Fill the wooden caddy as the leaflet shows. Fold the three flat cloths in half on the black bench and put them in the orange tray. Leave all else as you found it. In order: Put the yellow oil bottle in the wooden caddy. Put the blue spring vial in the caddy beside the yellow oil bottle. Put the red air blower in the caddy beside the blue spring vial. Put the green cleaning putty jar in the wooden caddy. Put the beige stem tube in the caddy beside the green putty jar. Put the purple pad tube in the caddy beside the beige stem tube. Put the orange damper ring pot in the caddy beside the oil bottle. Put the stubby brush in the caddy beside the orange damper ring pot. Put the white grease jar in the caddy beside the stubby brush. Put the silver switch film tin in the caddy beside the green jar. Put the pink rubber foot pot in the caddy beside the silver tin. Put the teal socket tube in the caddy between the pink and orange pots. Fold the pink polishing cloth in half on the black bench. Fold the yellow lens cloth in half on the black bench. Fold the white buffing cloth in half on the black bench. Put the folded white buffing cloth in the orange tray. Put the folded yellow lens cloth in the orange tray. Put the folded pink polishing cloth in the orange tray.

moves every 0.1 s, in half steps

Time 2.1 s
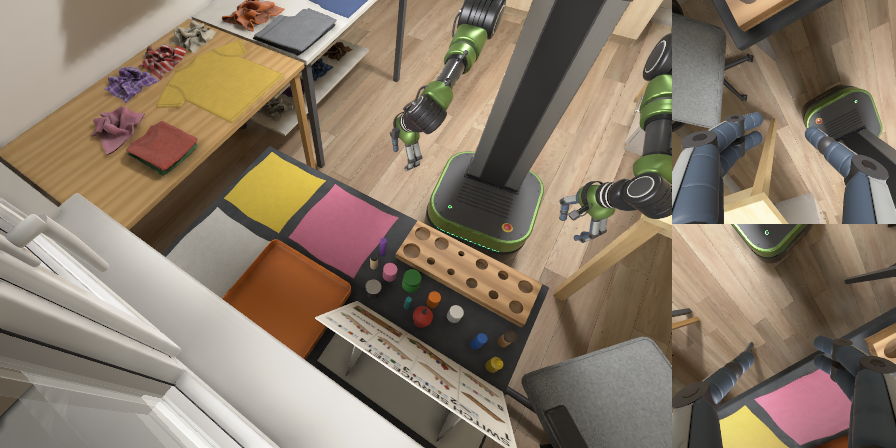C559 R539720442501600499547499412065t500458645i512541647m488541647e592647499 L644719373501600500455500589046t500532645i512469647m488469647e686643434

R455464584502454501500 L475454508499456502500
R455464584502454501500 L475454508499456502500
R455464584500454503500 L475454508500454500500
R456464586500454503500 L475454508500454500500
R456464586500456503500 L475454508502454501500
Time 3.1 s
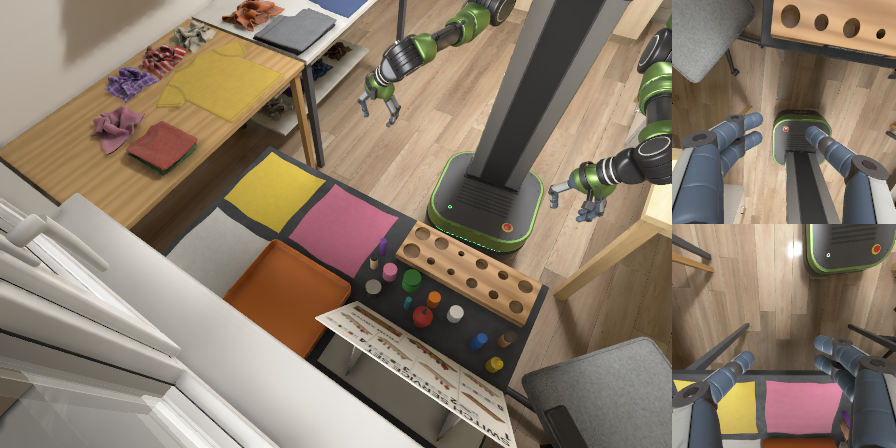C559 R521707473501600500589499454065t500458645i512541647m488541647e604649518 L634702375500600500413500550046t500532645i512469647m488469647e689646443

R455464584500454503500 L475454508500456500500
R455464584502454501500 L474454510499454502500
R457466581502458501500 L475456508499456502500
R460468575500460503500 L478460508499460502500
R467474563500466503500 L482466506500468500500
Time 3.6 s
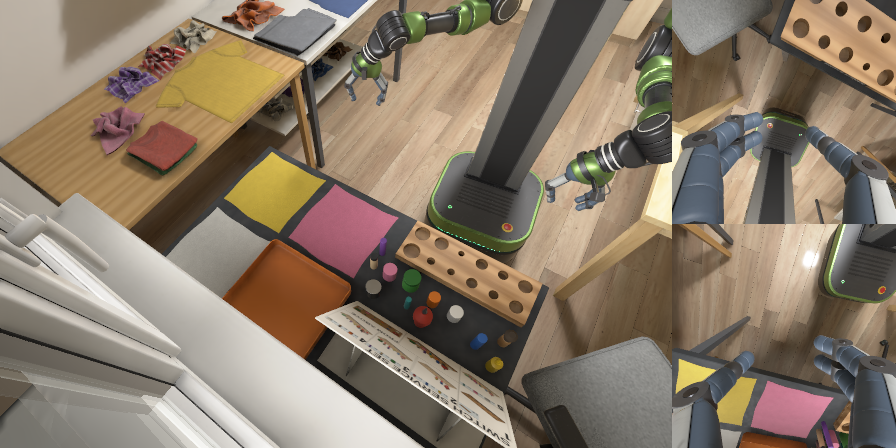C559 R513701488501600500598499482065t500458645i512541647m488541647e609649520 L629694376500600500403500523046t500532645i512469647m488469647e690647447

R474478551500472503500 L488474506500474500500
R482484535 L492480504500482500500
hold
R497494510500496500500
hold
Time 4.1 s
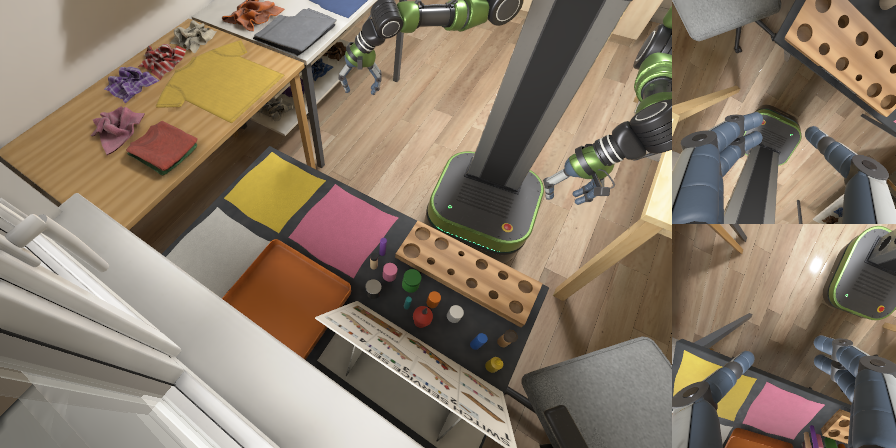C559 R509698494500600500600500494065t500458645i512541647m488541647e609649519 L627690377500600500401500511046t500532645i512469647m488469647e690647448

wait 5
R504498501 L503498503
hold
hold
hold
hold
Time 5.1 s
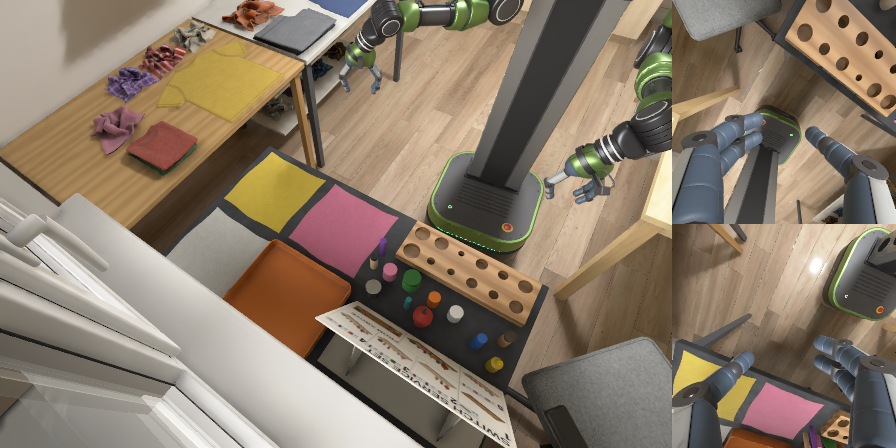C559 R509698495500600500600500494065t500458645i512541647m488541647e609649519 L627690377500600500401500511046t500532645i512469647m488469647e690647448

B503500500
B509500500
B519500500
B529500500
B538500500
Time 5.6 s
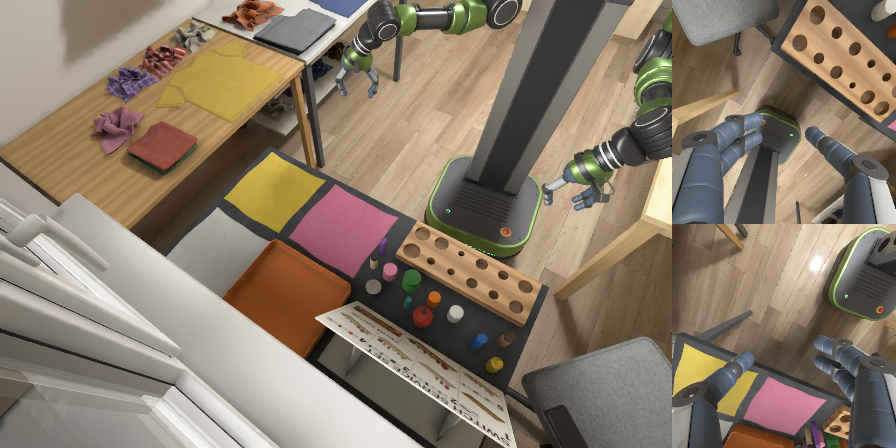C559 R505697488500600499600500494065t500458645i512541647m488541647e606649513 L624690370500600499401500511046t500532645i512469647m488469647e687647442

B546500501
B552500501
B556500501
B559500500
B560500500
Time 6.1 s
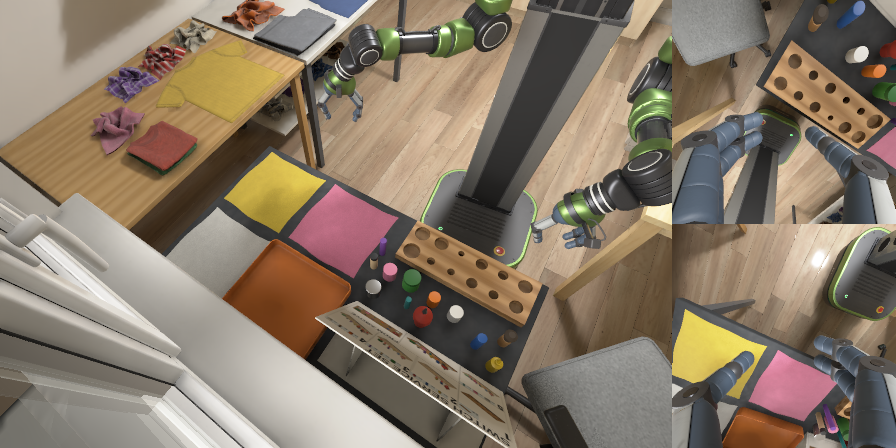C559 R492698462500600500600500494065t500458645i512541647m488541647e593649490 L610690345500600500401500511046t500532645i512469647m488469647e674647418

B560500501
B557500501
B553500501
L503498503 B547500500
B541500500
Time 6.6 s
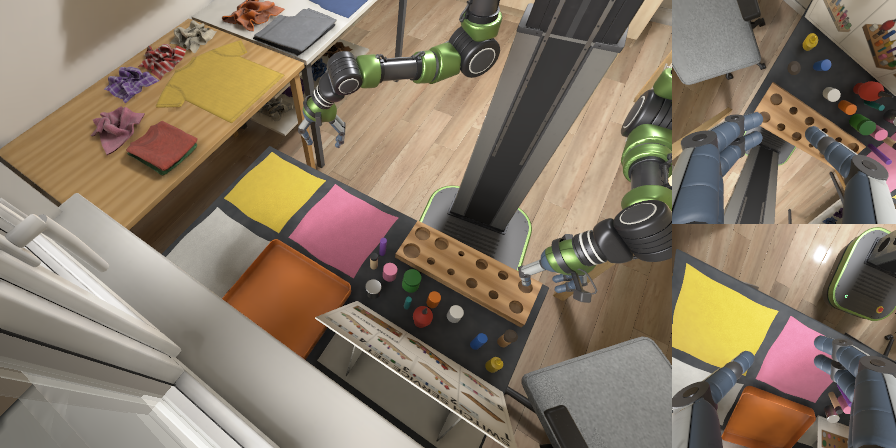C559 R479698437500600500600500494065t500458645i512541647m488541647e580649465 L598690320500600500401500510046t500532645i512469647m488469647e661647394

B532500500
B523500500
B513500500
hold
hold
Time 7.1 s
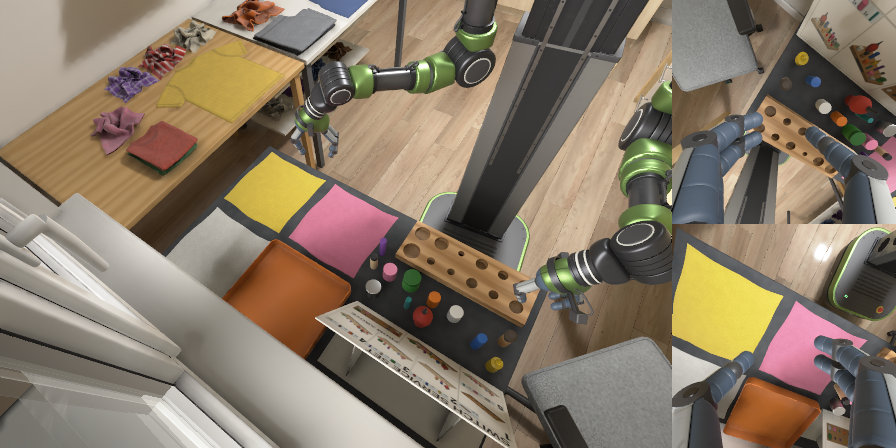C559 R475698430500600500600500494065t500458645i512541647m488541647e575649455 L594690313500600500401500510046t500532645i512469647m488469647e656647385

hold
hold
hold
hold
hold
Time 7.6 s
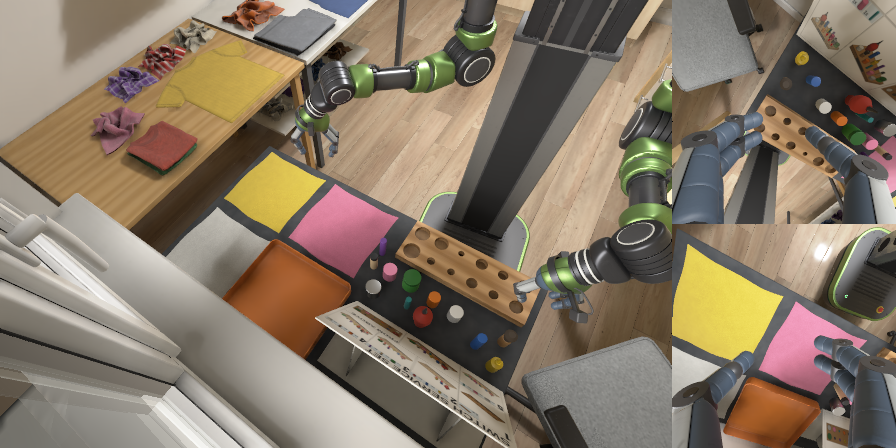C559 R475698430500600500600500495065t500458645i512541647m488541647e575649455 L594690313500600500401500510046t500532645i512469647m488469647e656647384

hold
hold
hold
R502508501e498510499 L502508501e498508499
R500524500e498526499 L500524500e498524499
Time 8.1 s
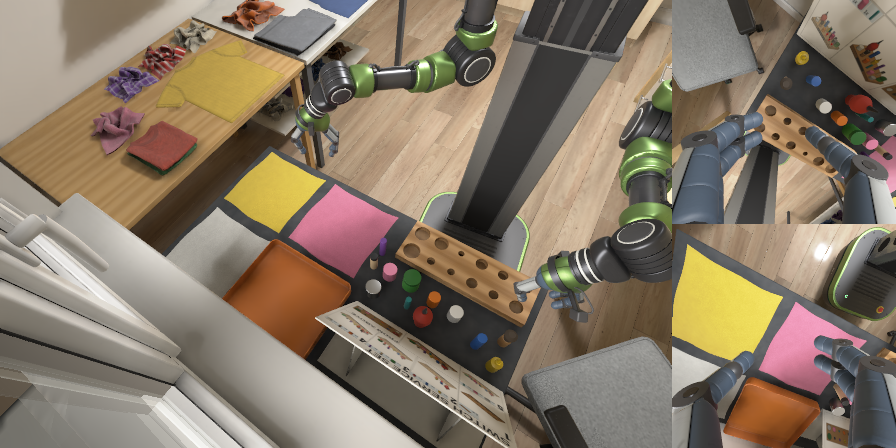C559 R475698431500600500600500495065t500458645i512541647m488541647e575649455 L594691313500600500401500510046t500532645i512469647m488469647e656647384

R500544500e498542499 L500544500e498542499
R500558500e500554500 L502558501e500554500
R502564501e500558500 L502564501e500558500
R502560501e500560500 L502560501e500560500
R503546503e500554500 L502546501e498554499
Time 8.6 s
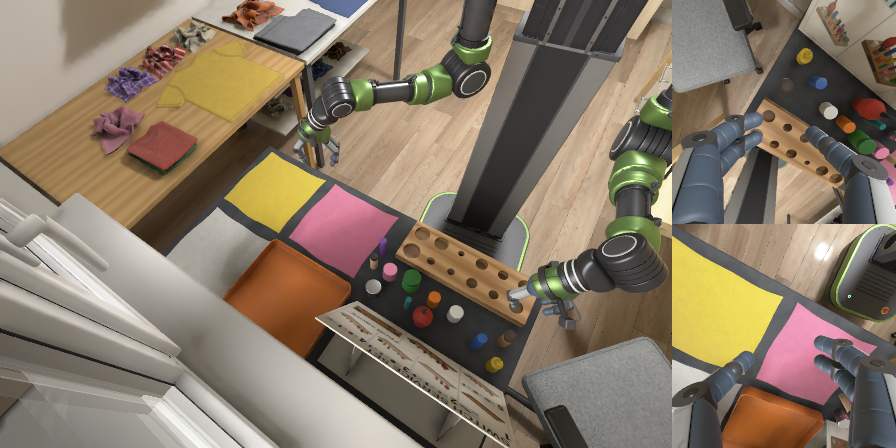C559 R475709430500600500600500495065t500458645i512541647m488541647e575658455 L594702313500600500401500510046t500532645i512469647m488469647e656656384

R502526501
hold
hold
hold
hold
L498506493
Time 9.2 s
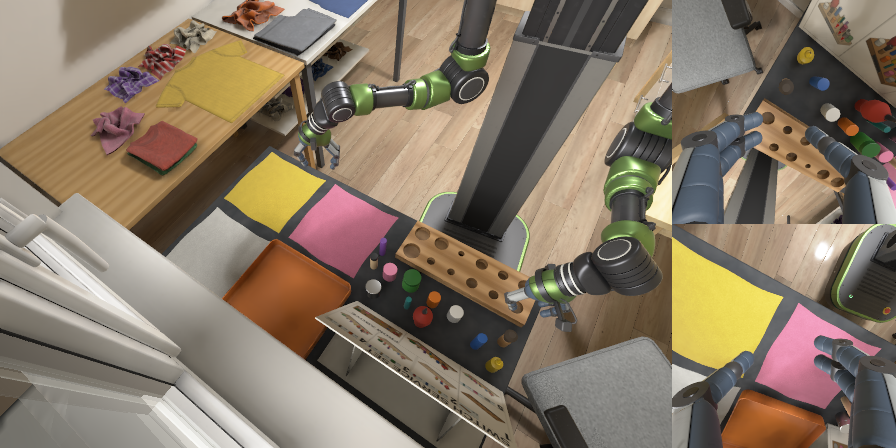C559 R475711430500600500600500495065t500458645i512541647m488541647e575663455 L594704313500600500401500510046t500532645i512469647m488469647e656661384

L494512485
L486520470
L480526461
L477532453
L473534450
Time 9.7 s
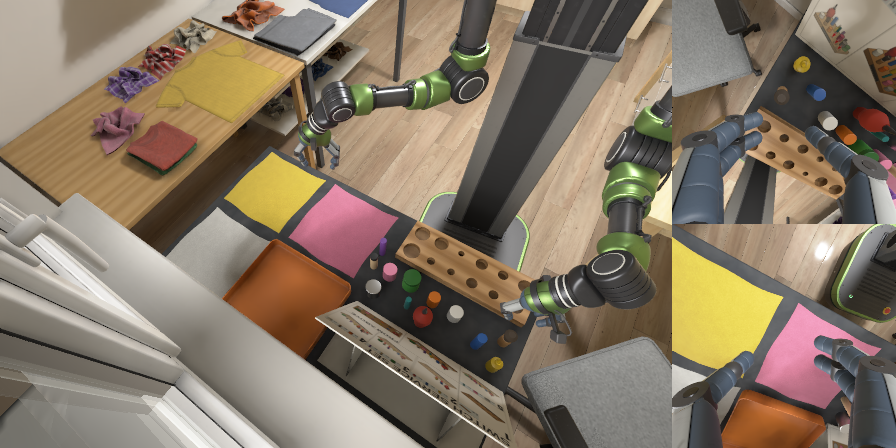C559 R475711430500600500600500495065t500458645i512541647m488541647e575663455 L592707309500600500401500510046t500532645i512469647m488469647e653660379

L473534450
L473536450
L475534449
L475536449
L475536451
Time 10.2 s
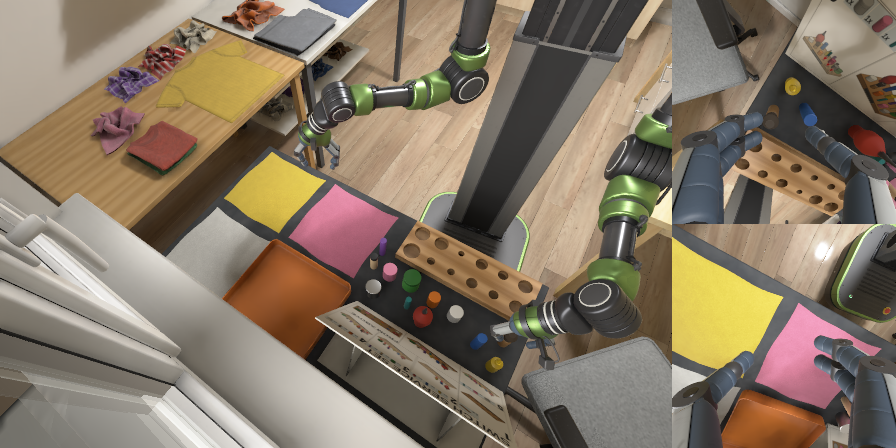C559 R475711430500600500600500495065t500458645i512541647m488541647e575663455 L586715298500600500401500510046t500532645i512469647m488469647e648656370

L478540457
L482546465
L487552474
L491558485
L498562493
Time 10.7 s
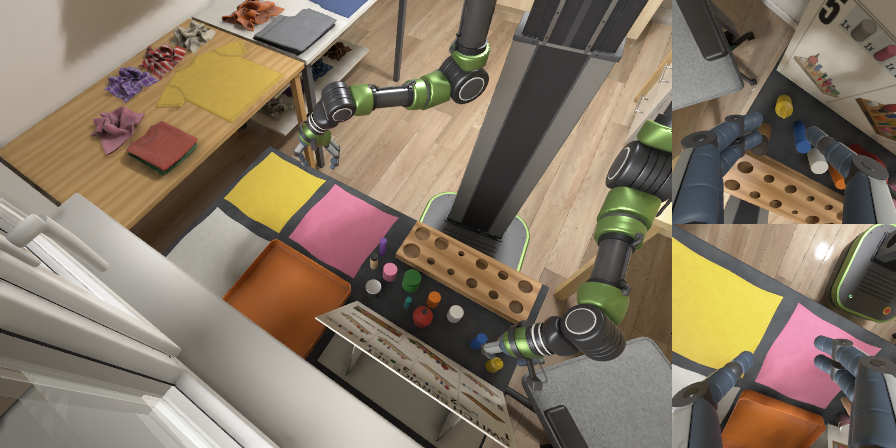C559 R475711430500600500600500495065t500458645i512541647m488541647e575663455 L582723291501600500401501511046t500532645i512469647m488469647e643651362

L500566500
L502566501
L502562501
L502556501
L502546501
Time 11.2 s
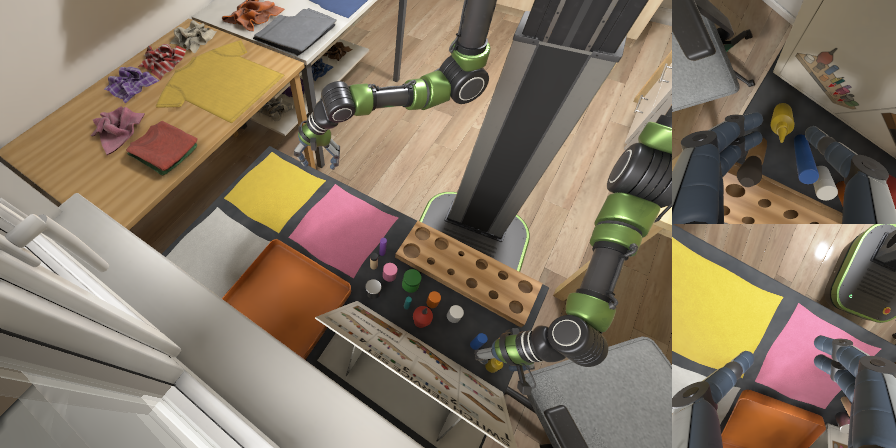C559 R475711430500600500600500495065t500458645i512541647m488541647e575663455 L582736291500600500401500510046t500532645i512469647m488469647e641648358

L502534501
L502522501
hold
hold
L503500503
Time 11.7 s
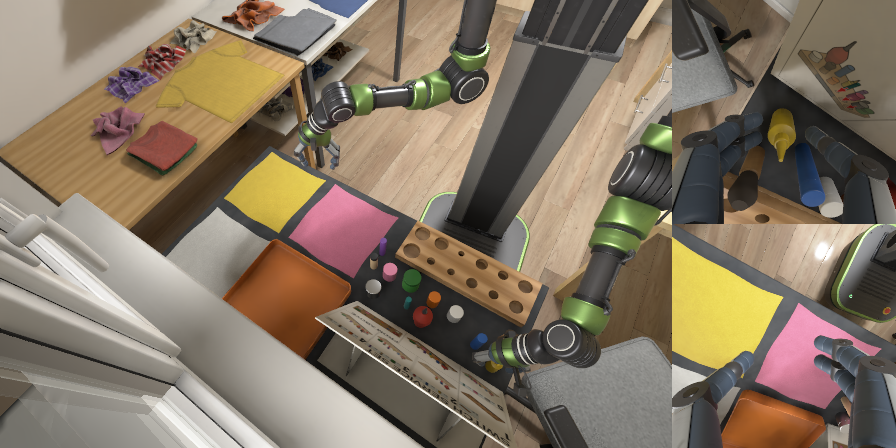C559 R475711430500600500600500495065t500458645i512541647m488541647e575663455 L582741291500600500401500510046t500532645i512469647m488469647e639646355

hold
hold
Lt500496500i500504500m500504500
Li500505500m500505500
Lt500495500i500505500m500505500
Lt500495500i500505500m500505500
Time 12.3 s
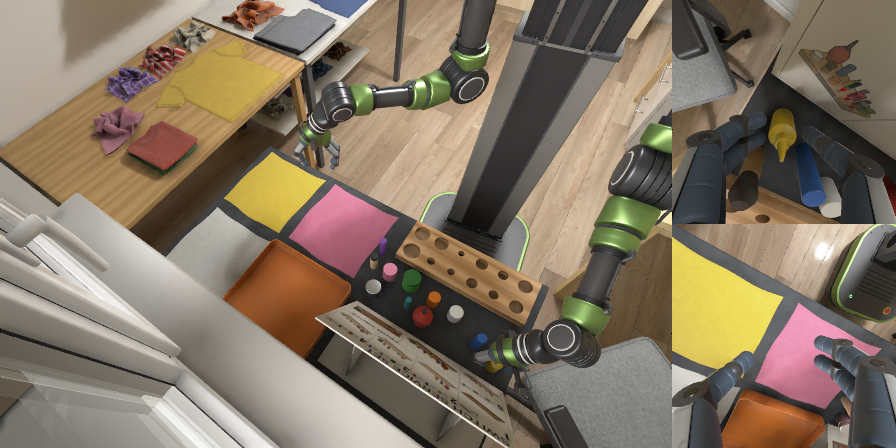C559 R475711430500600500600500495065t500458645i512541647m488541647e575663455 L582741291500600500401500510037t500528645i512473647m488473647e639646356

Lt500496500i500505500m500505500
Lt500496500i500505500m500505500
Lt500496500i500505500m500505500
Lt500496500i500505500m500505500
Lt500496500i500505500m500505500
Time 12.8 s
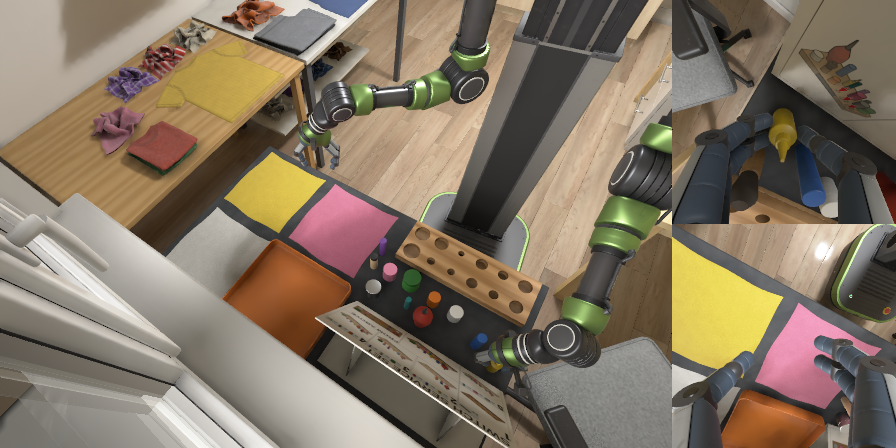C559 R475711430500600500600500495065t500458645i512541647m488541647e575663455 L582741291500600500401500510024t500522645i512480647m488480647e639646356

Lt500496500i500505500m500505500
Lt500500501i500501500m500501500
Lt500496499i500503499m500503499
Lt500492497i500506498m500506498
Lt500489495i500508497m500508497
Lt500490496
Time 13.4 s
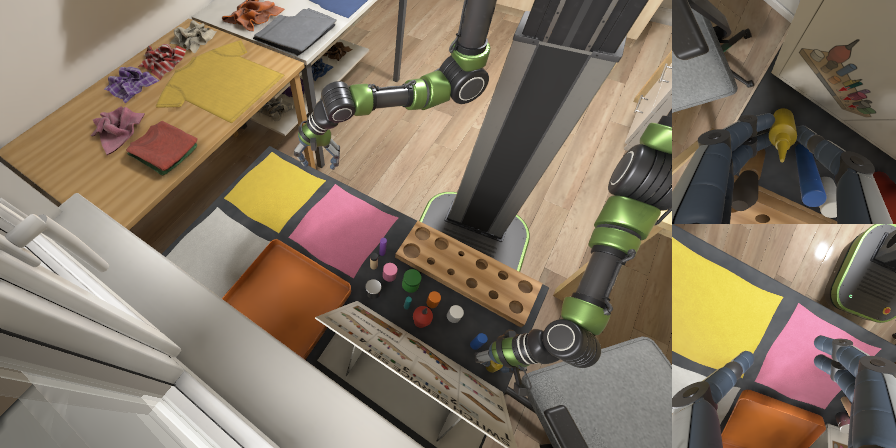C559 R475711430500600500600500495065t500458645i512541647m488541647e575663455 L582741291500600500401500510021t500520645i512482647m488482647e639646356

Lt500490497i500510497m500509497
hold
hold
L502484501i500509497
L502470501
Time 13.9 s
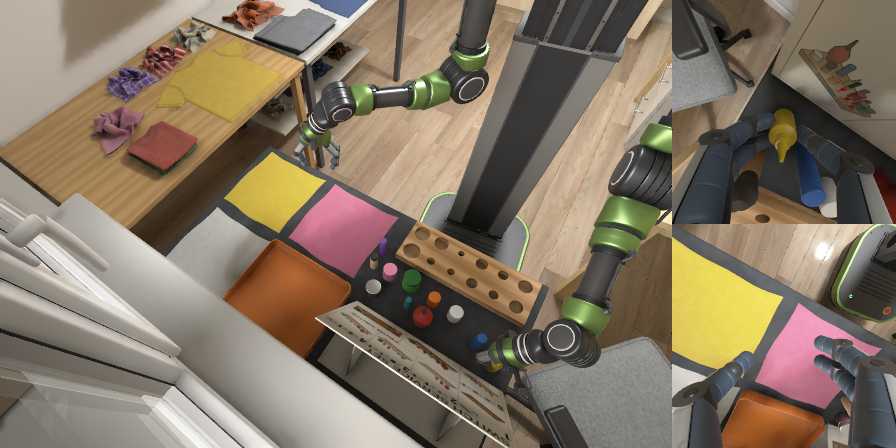C559 R475711430500600500600500495065t500458645i512541647m488541647e575663455 L582741291500600500401500510020t500520645i512482647m488482647e639646356

L502448501
L502430501
L502418501
L503416505
L501424514
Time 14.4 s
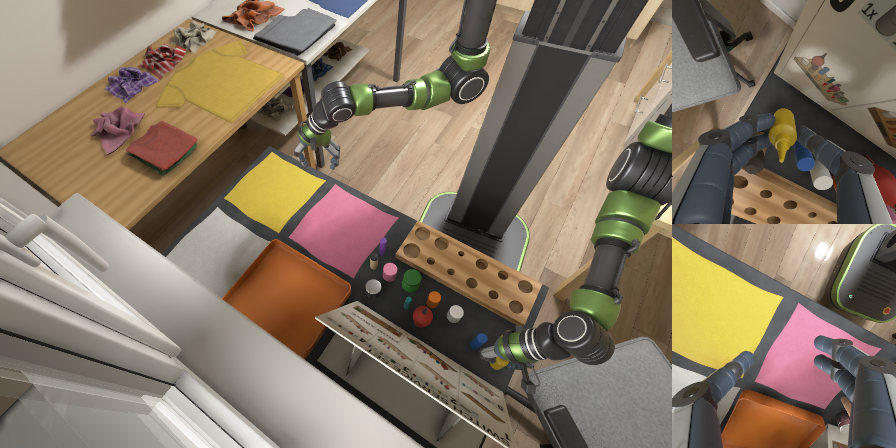C559 R475711430500600500600500495065t500458645i512541647m488541647e575663455 L582729291500600500401500510020t500520645i512482647m488482647e642650361

L503438525
L500458544
L501476560
L500492572
L501500581502500501500
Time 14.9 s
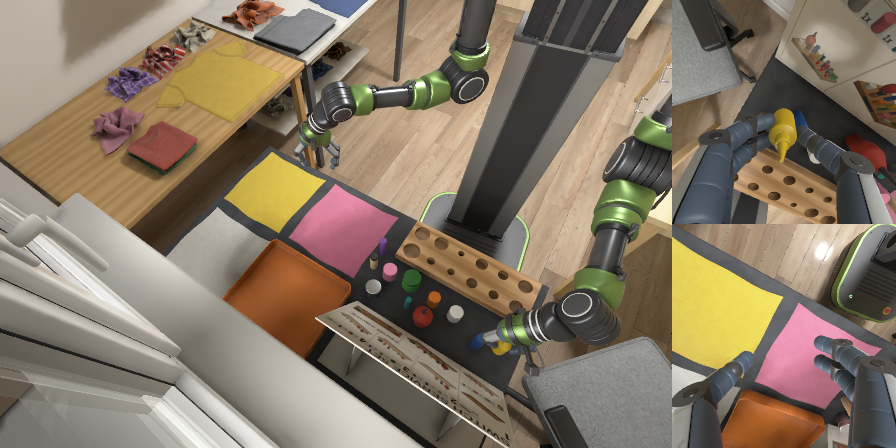C559 R475711430500600500600500495065t500458645i512541647m488541647e575663455 L582721298500600500401500510020t500520645i512482647m488482647e646655369

L500506585
L501510588
L501510588
L499510590
L499508590
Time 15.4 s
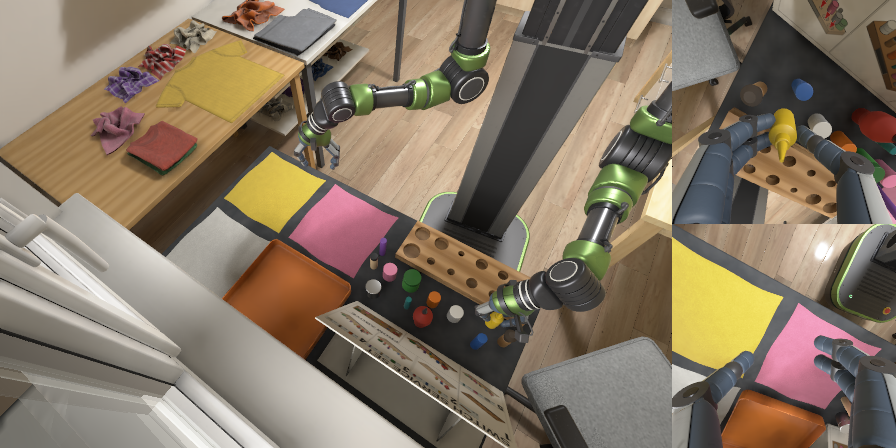C559 R475711430500600500600500495065t500458645i512541647m488541647e575663455 L582722315500600500401500510020t500520645i512482647m488482647e651660381

L497508590
L497506590
L495504589498500499500
L492502589
L491500588
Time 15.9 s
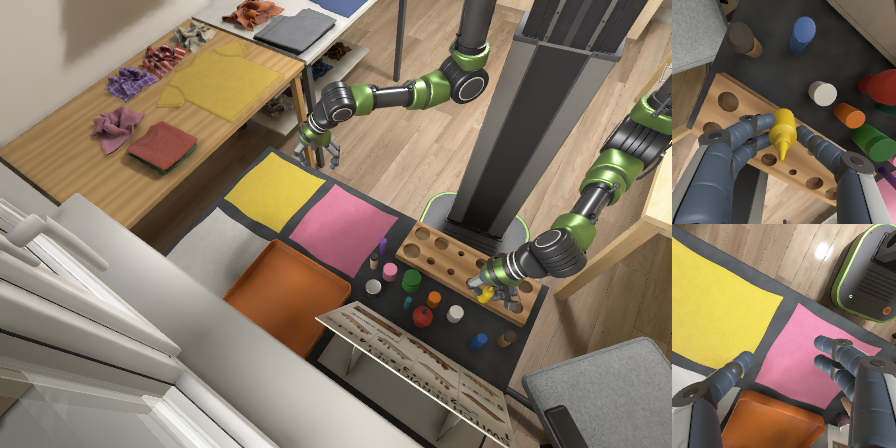C559 R475711430500600500600500495065t500458645i512541647m488541647e575663455 L581724331500600499401500510020t500520645i512482647m488482647e658662392

L491506581498500499500
L493516572
L497530552
L498542532
L500544516
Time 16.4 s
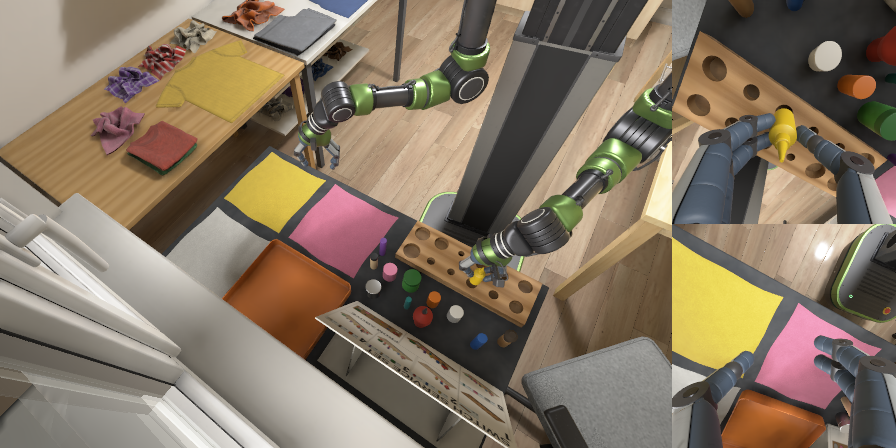C559 R475711430500600500600500495065t500458645i512541647m488541647e575663455 L579727344501600499401501510020t500520645i512482647m488482647e662663398

L502540507
hold
L502514501
L502504501500500500500
hold
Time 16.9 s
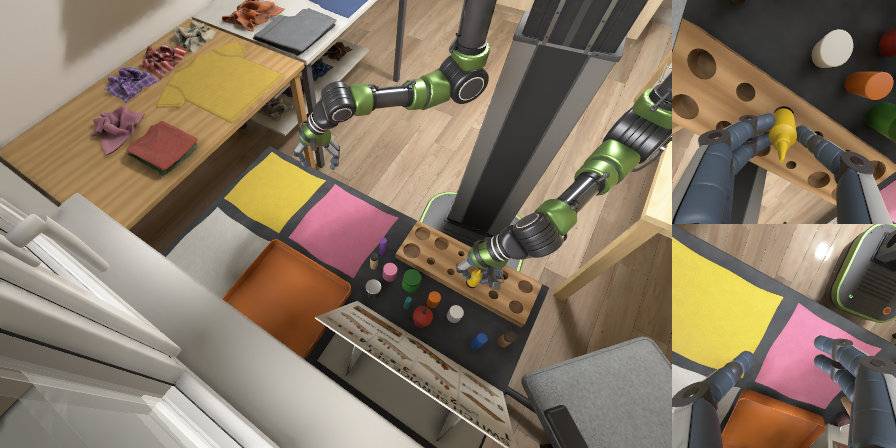C559 R475711430500600500600500495065t500458645i512541647m488541647e575663455 L579733344501600499401501510020t500520645i512482647m488482647e662663398

hold
L502500501
L502502501
L502504501
L502508501
L502510501
L503512500
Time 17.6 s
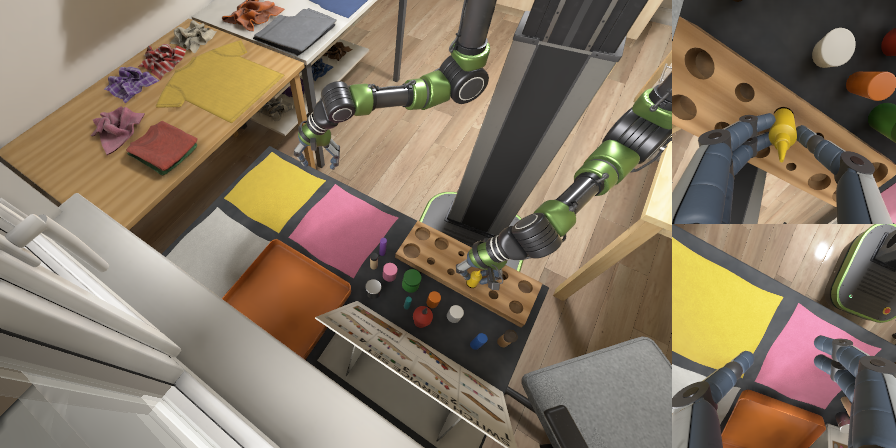C559 R475711430500600500600500495065t500458645i512541647m488541647e575663455 L579734344501600499401501510020t500520645i512482647m488482647e661663397

L503512500
L503512500
L502512501
L502512501
L502512501
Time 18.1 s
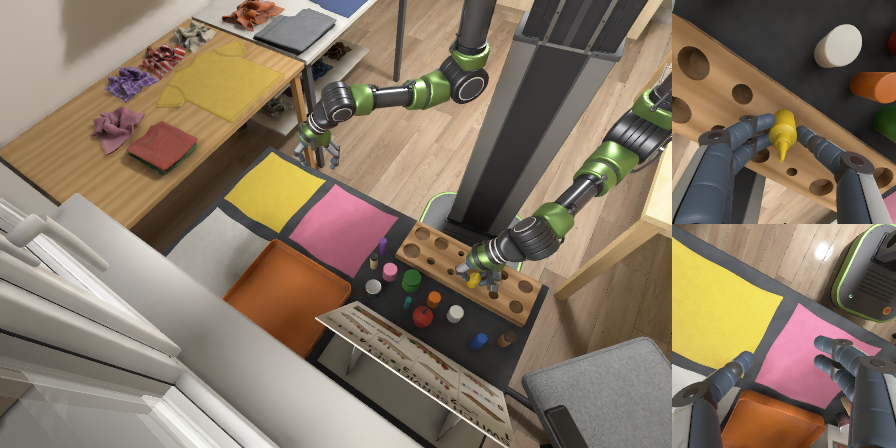C559 R475711430500600500600500495065t500458645i512541647m488541647e575663455 L579736344501600499401501511020t500520645i512482647m488482647e661663397

L502512501
L502512501
L502510501
L503510500
L503512500
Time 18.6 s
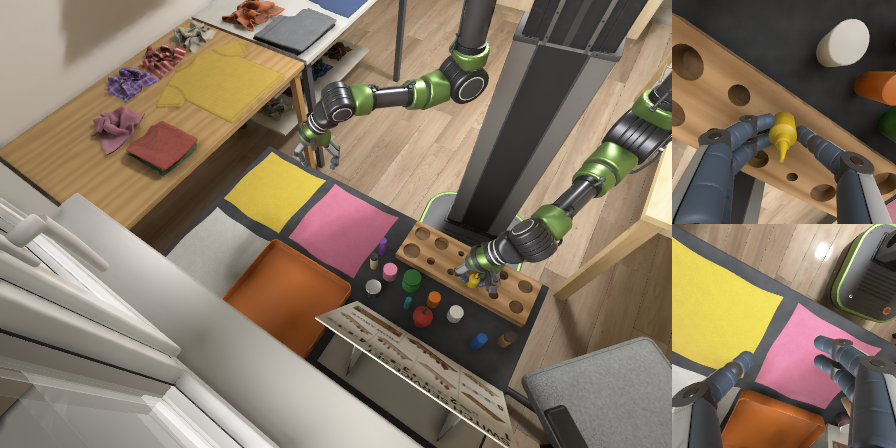C559 R475711430500600500600500495065t500458645i512541647m488541647e575663455 L579738344501600499401501511020t500520645i512482647m488482647e661663397

L503512500
L502498501
hold
hold
hold
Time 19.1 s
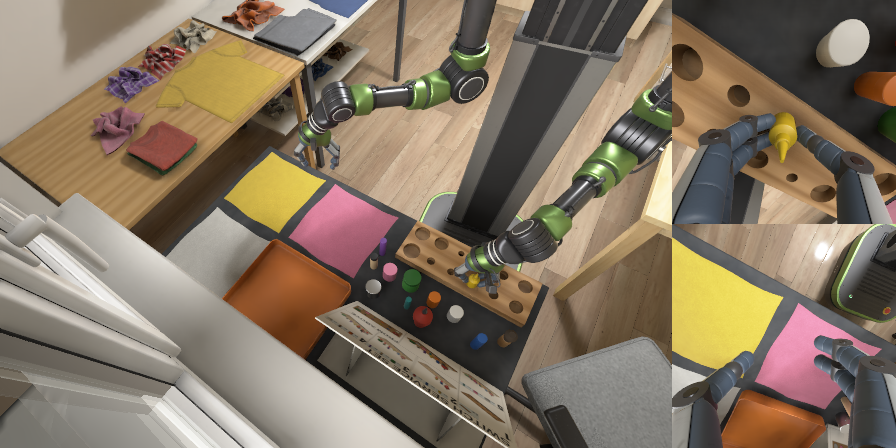C559 R475711430500600500600500495065t500458645i512541647m488541647e575663455 L579739344501600499401501511020t500520645i512482646m488483646e661663397

hold
hold
Lt500492498i500508498m500507498
Lt500497499i500503499m500503499
Lt500501500i500499500m500499500
Lt500502500i500498500m500498500
